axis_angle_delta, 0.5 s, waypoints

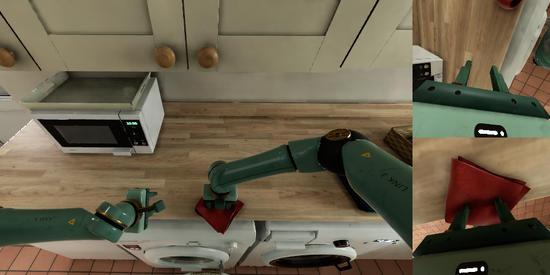R 368 -45 938, 1 0 -100, -4 -100 0, 58. L 346 182 1014, 56 -15 -81, -82 0 -57, 43. Base. Head 0 46. Camera 99 0 1583, 70 0 -72, 0 -100 0

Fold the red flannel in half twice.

right position: 0.4 0.0 0.0; rotation: 0.00 0.00 -1.00 14.6; gripper: 5.8
left position: -0.1 0.0 0.0
base: 0.0 0.0 0.0
